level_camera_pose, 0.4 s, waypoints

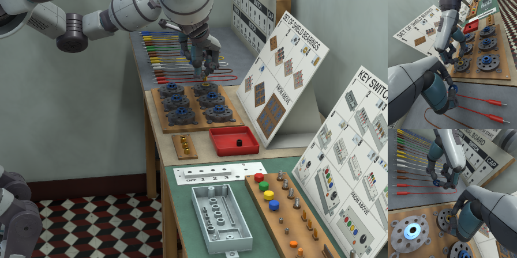R 33 658 1919, -1 100 0, 56 1 83, 1, tips 24 42 133, 27 71 135, 9 56 79. L -2 645 2051, 0 100 0, -71 0 71, 6, tips 24 -38 134, 27 -74 136, 8 -55 83. Base. Camera 707, 0 40 92, 100 1 0
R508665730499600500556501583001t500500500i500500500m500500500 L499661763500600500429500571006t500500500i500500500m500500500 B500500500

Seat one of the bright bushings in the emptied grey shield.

R509667731499600500558500581000t501507497i501495497m500499501 L499661763500600500429501571000t501495498i501504498
